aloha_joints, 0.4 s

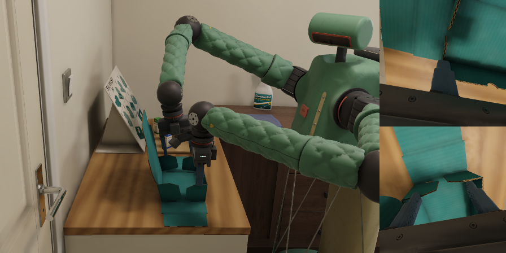R joints 116 20 -116 102 -59 71 -9, 694 52 85, -16 3 -99, -97 20 17, 80. L joints 95 58 -91 117 94 -91 48, 682 270 74, 0 0 -100, -20 -98 0, 0. Torso joints 541. Camera 1033 1337 647, -27 -90 -33, -96 27 4
[1.665, 1.007, -1.590, 2.050, 1.632, -1.597, 0.837, 0.00, 2.026, 0.354, -2.030, 1.785, -1.021, 1.238, -0.162, 0.72, 0.541]

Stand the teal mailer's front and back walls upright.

[1.655, 1.003, -1.598, 2.043, 1.625, -1.589, 0.834, 0.00, 2.068, 0.332, -2.084, 1.874, -1.178, 1.136, -0.037, 0.73, 0.543]
